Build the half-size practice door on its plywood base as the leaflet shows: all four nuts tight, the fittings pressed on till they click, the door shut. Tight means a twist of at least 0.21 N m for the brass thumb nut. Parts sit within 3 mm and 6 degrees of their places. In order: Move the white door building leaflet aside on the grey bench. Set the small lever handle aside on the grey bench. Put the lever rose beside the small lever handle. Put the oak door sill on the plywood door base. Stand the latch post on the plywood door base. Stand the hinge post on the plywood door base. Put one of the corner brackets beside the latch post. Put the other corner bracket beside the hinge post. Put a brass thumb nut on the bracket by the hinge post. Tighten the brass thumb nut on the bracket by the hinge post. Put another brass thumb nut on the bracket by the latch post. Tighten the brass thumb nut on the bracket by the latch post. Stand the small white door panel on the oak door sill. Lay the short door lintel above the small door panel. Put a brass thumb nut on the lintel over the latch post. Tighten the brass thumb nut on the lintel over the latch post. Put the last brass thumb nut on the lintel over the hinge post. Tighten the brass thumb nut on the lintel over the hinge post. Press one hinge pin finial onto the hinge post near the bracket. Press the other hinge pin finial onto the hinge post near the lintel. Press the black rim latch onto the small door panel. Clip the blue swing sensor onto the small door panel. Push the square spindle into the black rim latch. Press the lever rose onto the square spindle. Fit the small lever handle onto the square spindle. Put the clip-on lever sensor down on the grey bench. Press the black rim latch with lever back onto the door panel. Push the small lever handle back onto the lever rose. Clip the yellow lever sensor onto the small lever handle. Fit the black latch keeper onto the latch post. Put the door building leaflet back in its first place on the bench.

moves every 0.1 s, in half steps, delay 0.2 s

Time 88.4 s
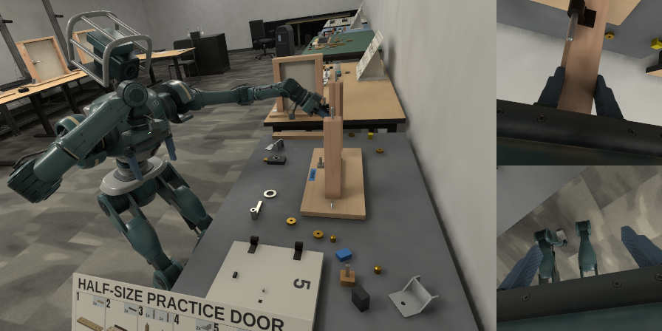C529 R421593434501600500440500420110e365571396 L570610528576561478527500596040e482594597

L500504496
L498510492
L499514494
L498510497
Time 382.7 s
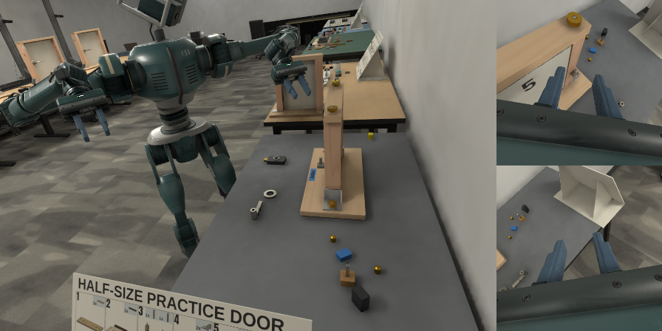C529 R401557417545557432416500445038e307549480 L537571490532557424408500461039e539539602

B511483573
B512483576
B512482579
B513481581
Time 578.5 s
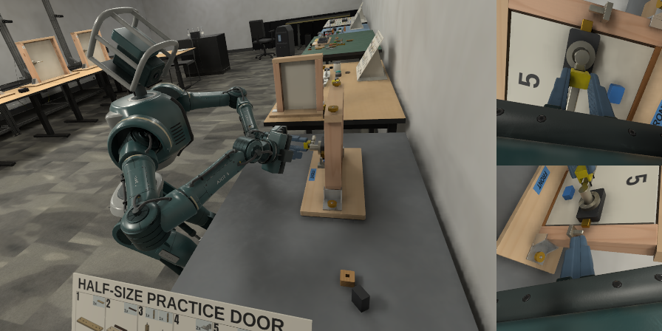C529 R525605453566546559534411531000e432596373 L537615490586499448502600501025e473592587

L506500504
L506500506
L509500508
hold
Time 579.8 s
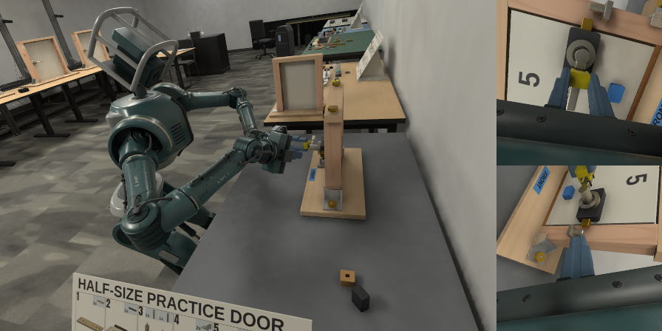C529 R525605453566546559534411531000e432596374 L537616490586499449501600501025e473593587

L494500500e501492502
L486500503
L489500504
hold
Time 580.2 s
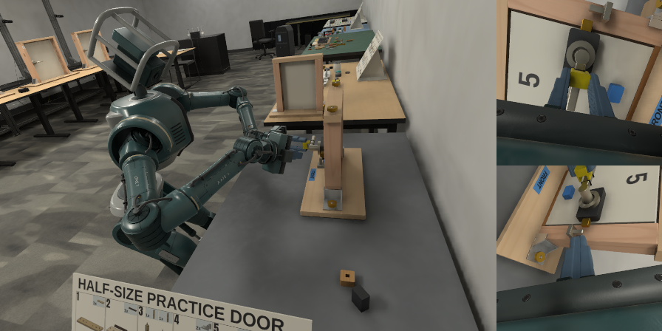C529 R525605453566546559534411531000e432596373 L536616490586499449501600501025e473592587

hold
hold
L503500501
L507500502
L511498503
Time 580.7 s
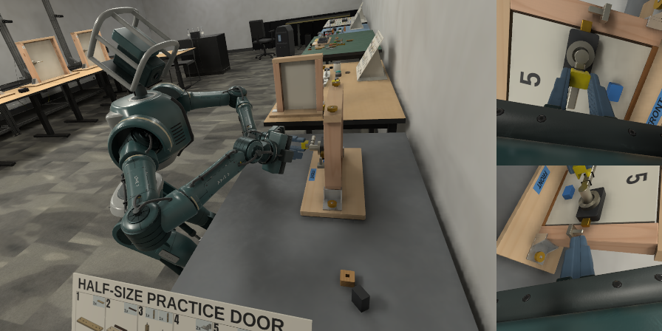C529 R525605453566546559534411531000e432596373 L535616490586499449501600501025e473592588

L513498500
L512500498
L511500496
L511500496
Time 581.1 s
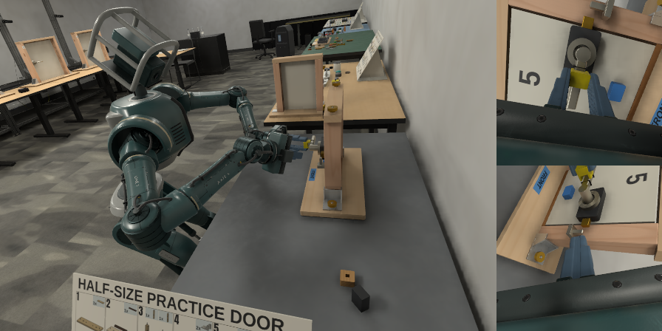C529 R525605453566546559534411531000e432596373 L537615491586499449501600501025e473592588

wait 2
L504502499
L498500501
L492500503
L489500504
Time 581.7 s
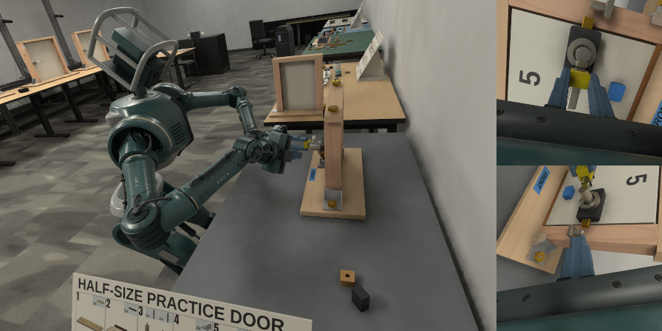C529 R525605453566546559534411531000e432596373 L537615491586499449502600501025e473592587

L491500503
hold
hold
hold
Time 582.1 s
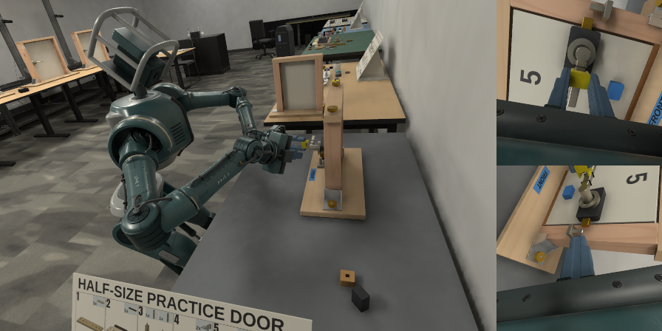C529 R525605453566546559534411531000e432596373 L535615491586499449501600501025e473592588

L503502497
L504502492
L506502492
L509500495
L511500496
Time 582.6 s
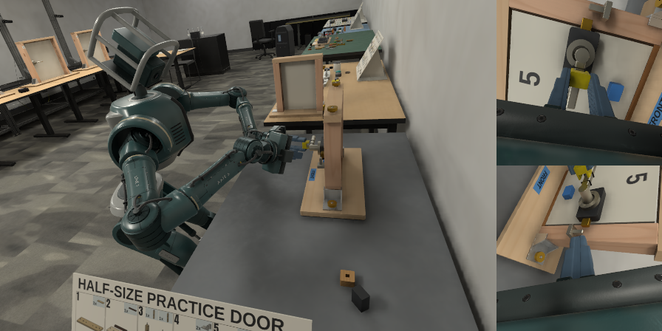C529 R525605453566546559534411531000e432596373 L536616490586499449502600501025e473592588

L511500496
L513500496
hold
hold
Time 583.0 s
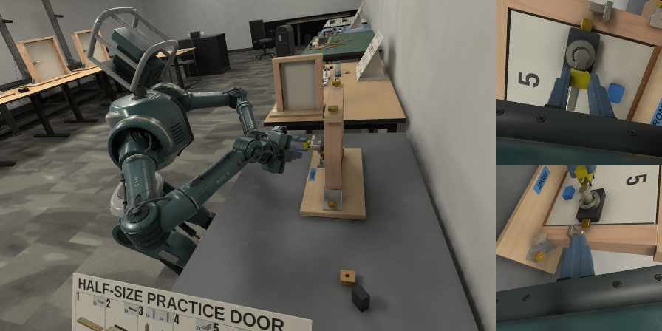C529 R525605453566546559534411531000e432596374 L537616490586499449502600501025e473593587

L508502497
L504502501e502492499
hold
L505500503
R502500499 L506500504
L506500506
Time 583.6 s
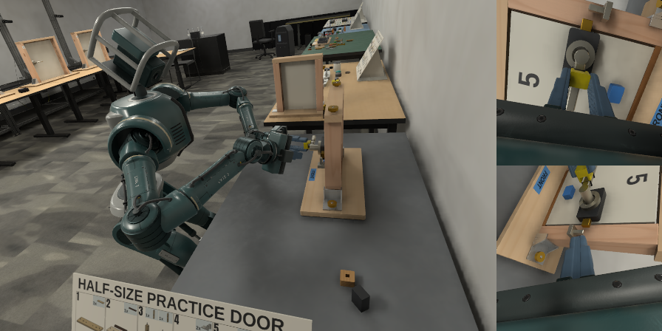C529 R525605453566546559534411531000e432596373 L537616490586499448502600501025e474592587

hold
hold
hold
hold
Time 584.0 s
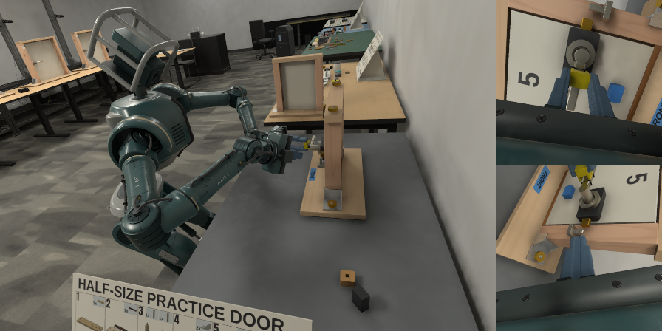C529 R525605453566546559534411531000e432596373 L537616490585499448501600501025e473592587

L504500501
hold
L503500497
hold
L503500495
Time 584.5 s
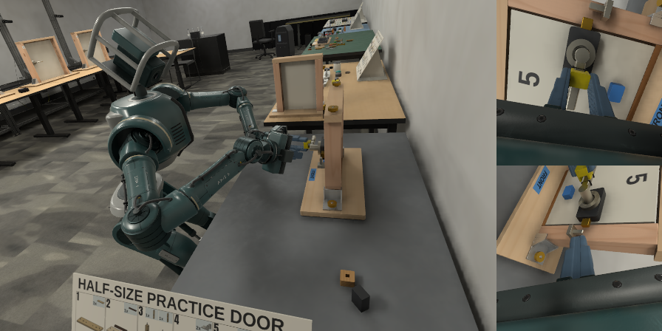C529 R525605453566546559534411531000e432596374 L537616490586499449502600501025e473592587

L502500493
hold
hold
L495500497
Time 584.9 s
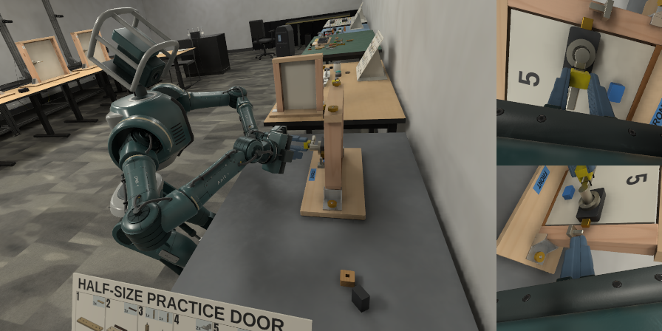C529 R525605453566546559534411531000e432596374 L537616490586499449502600501025e474592587

L486500503
hold
L495500504
hold
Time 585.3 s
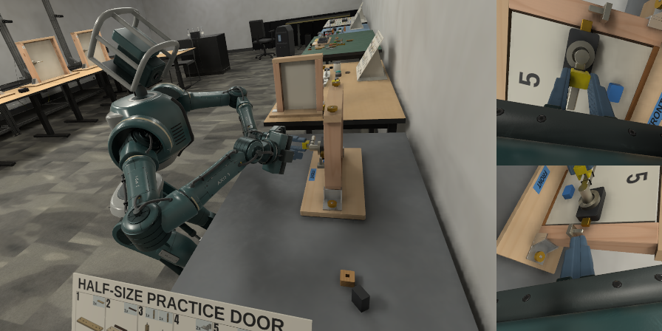C529 R525605453566546559534411531000e432596373 L535616490586499449501600501025e473592587

hold
L504498501
L509498501
L510496499
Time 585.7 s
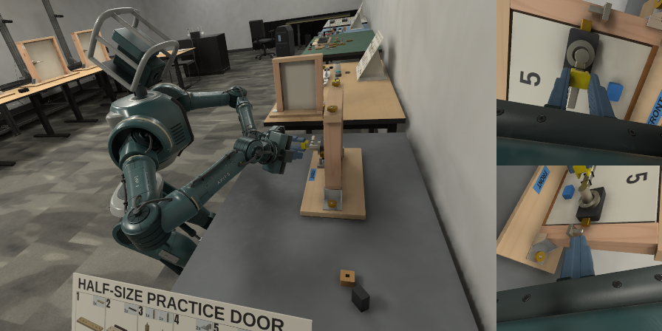C529 R525605453566546559534411531000e432596373 L535616490586499449501600501025e473592588

L510498499
L512498498
L514500497
hold
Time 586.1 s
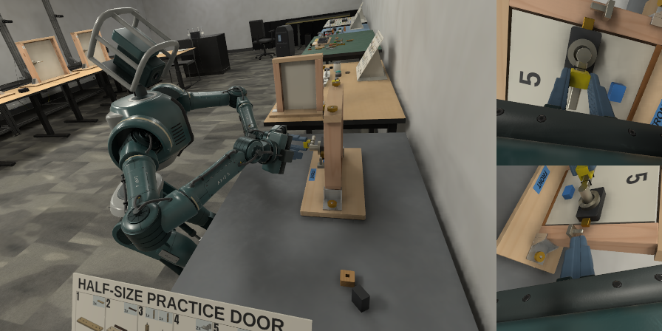C529 R525605453566546559534411531000e432596373 L537615490586499449501600501025e473592587

hold
L504500501
L499500503
L493500504
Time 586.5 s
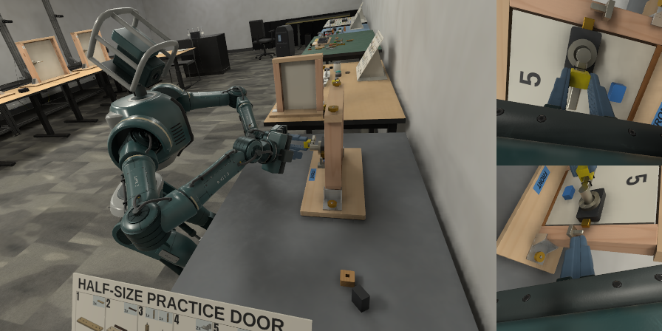C529 R525605453566546559534411531000e432596374 L537615490586499448501600501025e473592587

L489500506
hold
L496500499
hold
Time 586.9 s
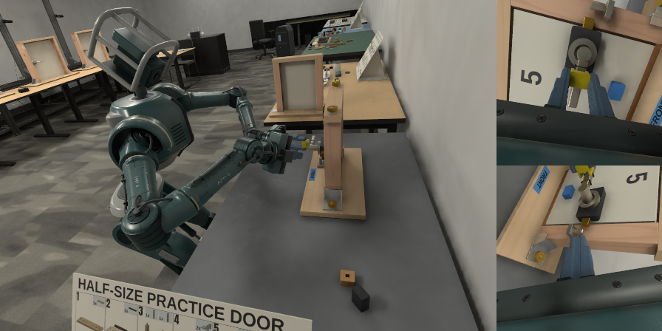C529 R525605453566546559534411531000e432596373 L535615491586499449501600501025e473592588

hold
L506504498
L511506496e504496492
L515504495
L515500495
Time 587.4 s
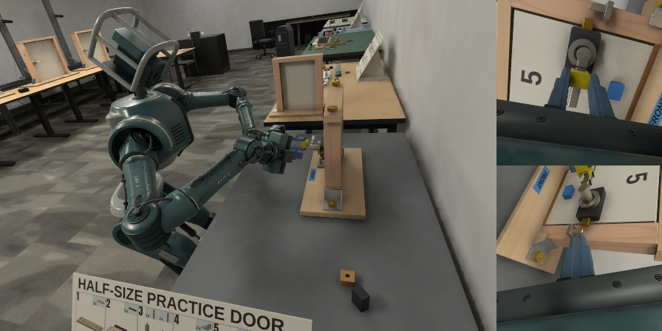C529 R525605453566546559534411531000e432596373 L536615491586499449501600501025e473592588

hold
L512502498
hold
hold
